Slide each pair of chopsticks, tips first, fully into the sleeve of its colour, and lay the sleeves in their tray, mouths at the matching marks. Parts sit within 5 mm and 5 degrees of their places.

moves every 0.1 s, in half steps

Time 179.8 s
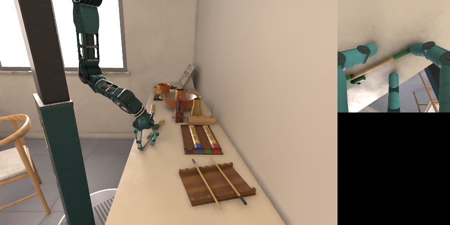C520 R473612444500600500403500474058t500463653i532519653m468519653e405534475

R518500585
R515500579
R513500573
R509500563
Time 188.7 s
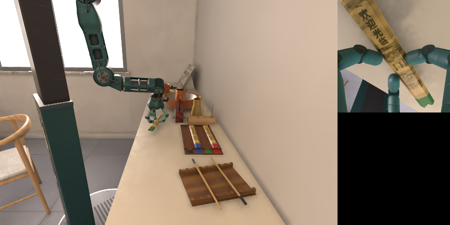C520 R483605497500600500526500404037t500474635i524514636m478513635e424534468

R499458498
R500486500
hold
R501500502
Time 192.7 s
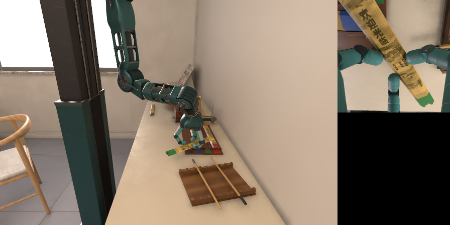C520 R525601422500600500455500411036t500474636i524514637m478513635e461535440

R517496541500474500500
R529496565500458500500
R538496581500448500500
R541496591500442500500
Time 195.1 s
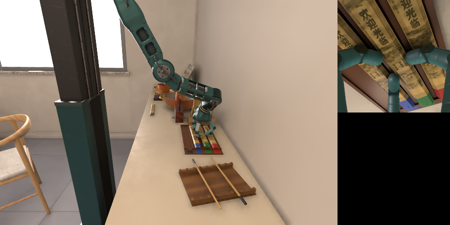C520 R545613467501600500550500413036t500474636i524514637m478513635e495525447

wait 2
R500498500
R500496500t500500499i497498498m501500500
R500494500t500497500i500500499m498501500
R500492500t500496501i502501500m496503501
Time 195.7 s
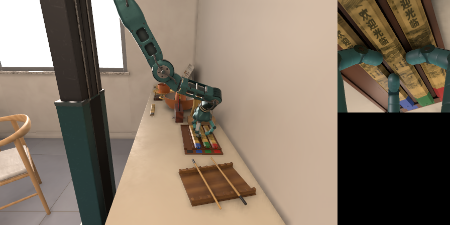C520 R545612467501600500550500413037t500473635i524514637m478513635e494525447

R500490500t500496501m495503501
R500488500i502501500
R500484500
R500480500
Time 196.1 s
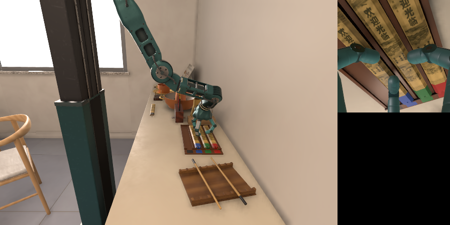C520 R545610467501600500550500413045t500469636i526515636m473515636e493526447

R500478500
R497480500
R498486501
R500490500
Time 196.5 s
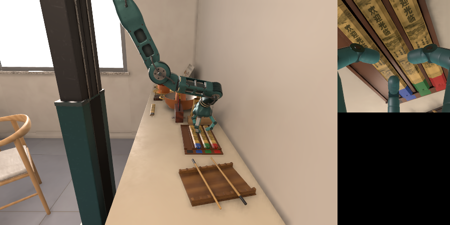C520 R545606467501600500550500413045t500469636i526515636m473516636e491527447

hold
hold
hold
R500486500
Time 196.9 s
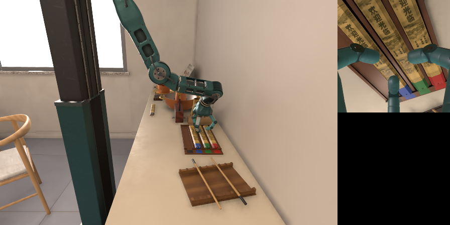C520 R545605467500600500550500413045t500469636i526515636m473516636e491527447

R500470500
R500464500
R498466501
R500480500
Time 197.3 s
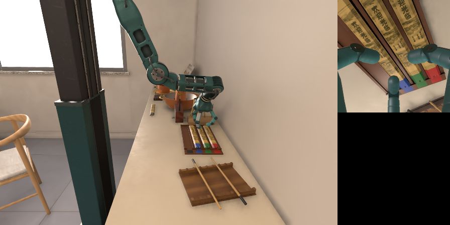C520 R545598467501600500550500413045t500469636i526515636m473516636e489528447

R500492500
hold
R500500500
hold
Rt500494506i506503506m495503506
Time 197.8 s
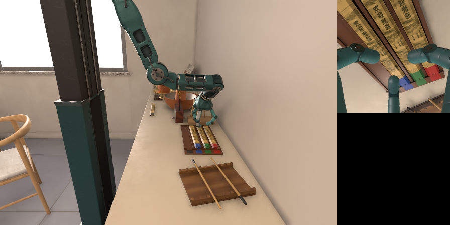C520 R545598467500600500550500413045t500469636i526515636m473516636e489528447

Rt500479514i520511515m481511515
Rt500460516i531518516m470518516
Rt500460509i535520509m465520509
Rt500474502
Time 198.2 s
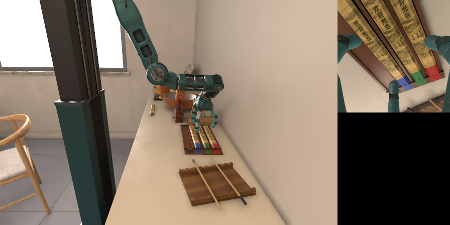C520 R545598467501600500550500413104t500437653i552530653m448530653e489528447

Rt500485498i515509498m484509498
hold
Rm496502499
Rt500499500i502501500
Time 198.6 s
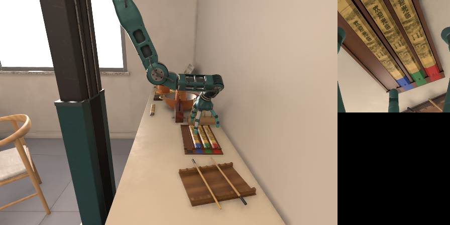C520 R545597467501600500550500413148t500416652i572542652m427542652e489528447

hold
B504500505
B514500519
B526501535
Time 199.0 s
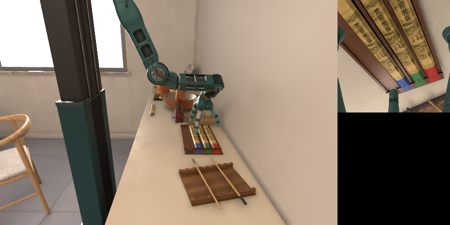C520 R546597469501600500552499414148t500416652i573542653m427542652e491528448

B531501541
B525501532
B512500514
hold
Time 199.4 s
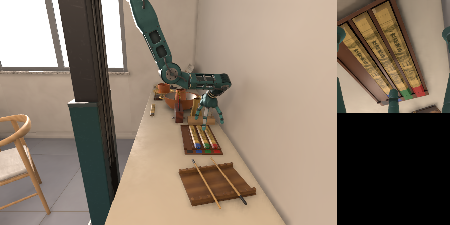C520 R556599479500600500559500420148t500416652i573542653m427542652e500528453

hold
hold
hold
hold
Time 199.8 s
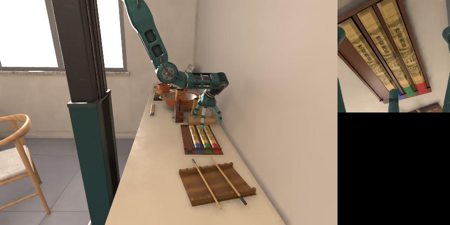C520 R552597478501600500559499419148t500416652i573542653m427542652e500528452

hold
hold
hold
hold
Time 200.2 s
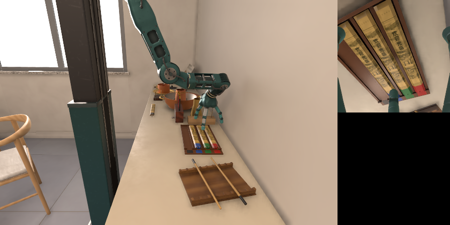C520 R554598479500600500559500419148t500416652i573542653m427542652e500528453

R499498496t500501500i499500500m501499500
R503498485500496500500t500507500i494497500m506497500
R501496470500490497500t500512500i490494500m510494500
R503492458500488494500t500511500i490494500m510494500
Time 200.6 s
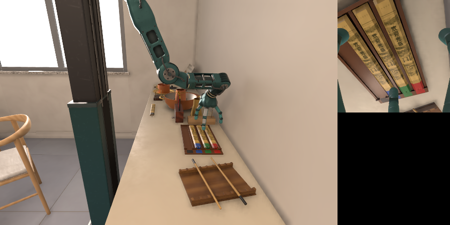C520 R554597476501600500562499421137t500423653i567539653m433538653e499528451

R507492449499488490500t500508500i491495500m510494500
R517490440498488486500t500505500i491495500m510494500
R528492437497488481500t500505500i491495500m510494500
R532492433496486480500t500506500i491495500m510494500
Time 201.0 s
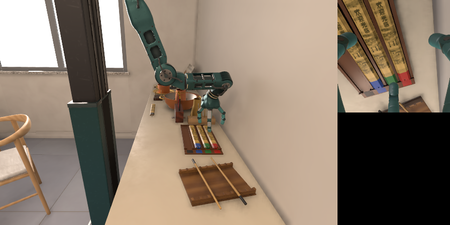C520 R557595464511599500568492427112t500433653i555532653m446531652e497529448

R531494431493486480500t500507500i491495500m510494500
R527494430492484481500t500508500i490494500m510494500
R523496428490482482500t500508500i490494500m510494500
R517496425488480484500t500508500i490494500m510494500
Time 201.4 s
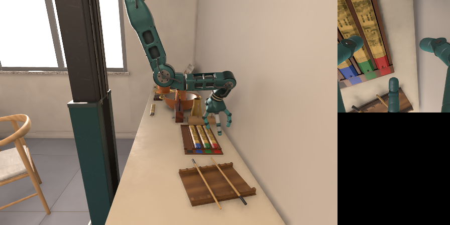C520 R563594449525597497574479436087t500442653i544525653m458524652e496530444

R513496426487478488500t500508500i490494500m510494500
R507498425485476492500t500508500i489494500m510494500
R503500424484476493500t500511500i489494500m511494500
R499500422485474495500t500512500i489493500m511494500
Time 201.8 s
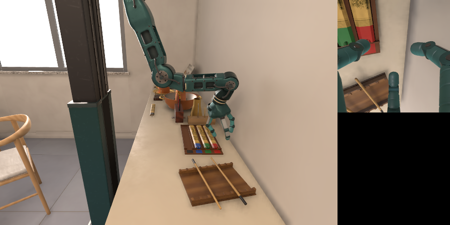C520 R565593433533594493582468452061t500453653i531518653m471517653e496530441

R495500423483472496500t500512500i489493500m511494500
R489500423483472502500t500513500i488493500m510494500
R482502426484472506500t500513500i494497500m505497500
R477502427487472509500t500513499i495497499m504498499
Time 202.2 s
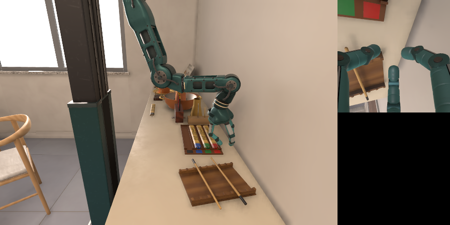C520 R563593416535593490589464474031t500470653i518511653m482510653e496529437

R474502430488472510500t500503499i495497498m504498498
R468502432489472512500t500509496i485491493m514492493
R462504435490472516500t500504500i499500500m500500501
R455506438494476518500t500502501i504502502
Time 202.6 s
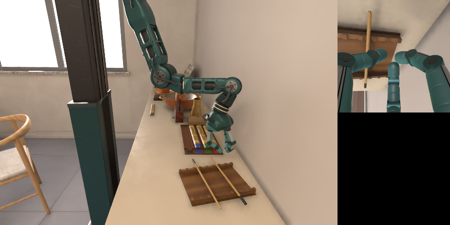C520 R556594402528595490596471496011t500480650i509505649m490506649e496529434

R452506441497478521500t500501502
R447506445500480521500t500504498i495497497m506497497
R447506448501480523500t500502500i501501500m499501500
R444506453504484523500
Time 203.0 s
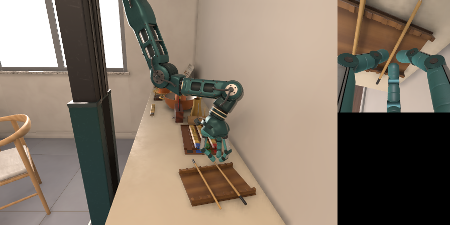C520 R545596390515599493598485511013t500483651i512507651m488507651e497528429

R445506457507486523500
R453510464508490519500
R465514472506492513500
R477518480502492509500
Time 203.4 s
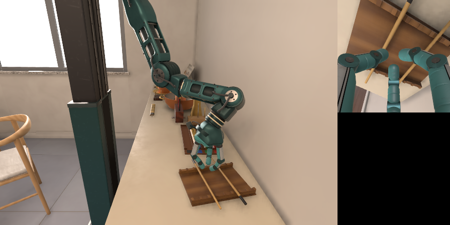C520 R534598383502600500598498518020t500482652i516509652m484509652e498526424

R488518484501494504500
R495510491
R497504497
hold
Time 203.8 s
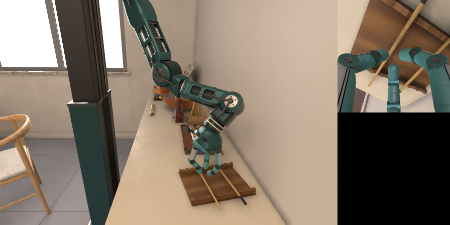C520 R532600381500600500598500521020t500482652i516509652m484509652e499525422

hold
R502512499
R502524499498500501500
R502526499
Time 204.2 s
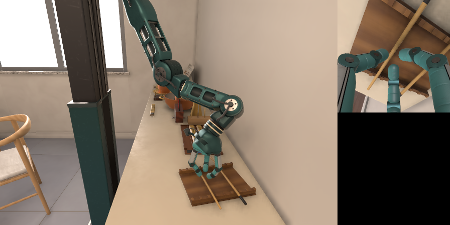C520 R532603380500600500598500521020t500482652i516509652m484509652e500524422

R503522500
R502518499
R500516500
hold
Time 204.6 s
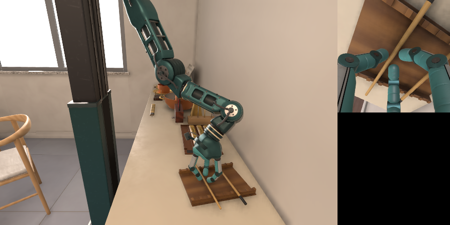C520 R533607380500600500598500521020t500482652i516509652m484509652e502523420

hold
hold
Rt500512498i495497501m505497501
hold
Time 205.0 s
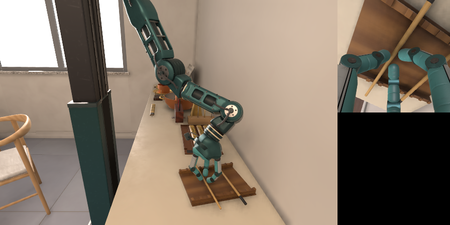C520 R533607380500600500598500521013t500488651i514508653m486508653e502523420

Rt500512497i494497500m506496500
Rt500510496
Rt500514494i496498499m503498499
R500502500t500513494i495497498m504498498
Rt500513494i493496498m506496497
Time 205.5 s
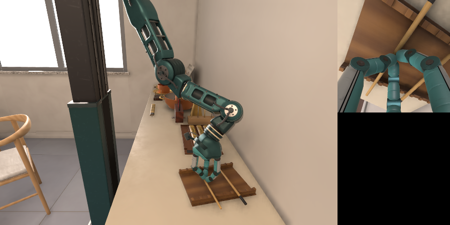C520 R533607380500600500598500521003t500497650i511506654m489506654e502523420

Rt500515492i491495496m508495495
Rt500515491i489494494m510494494
Rm511494494
Rt500513493i490494494
hold
R500500500
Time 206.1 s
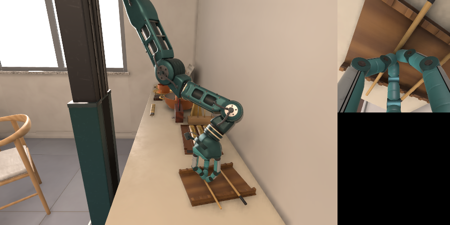C520 R533607380500600500598500521002t500497651i511506654m489506654e502523420

R500486503
R498470507500498500500
R495462522499492496500
R491464545495486491500
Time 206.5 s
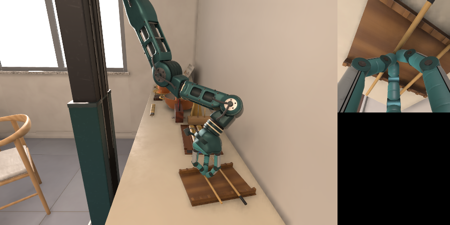C520 R533602382501600499597499523002t500497651i511506654m489506654e498526424

R486466567492478488500
R482468581491470487500
R481466598491462487500
R479462610491454487500
